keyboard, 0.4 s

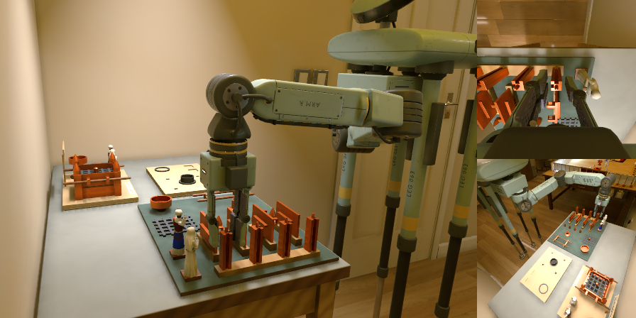R -13 295 608, 0 100 0, -91 0 -41, 32. Base. Camera 383, 1 25 97, 100 -3 0

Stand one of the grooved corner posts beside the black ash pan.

> f1 x23
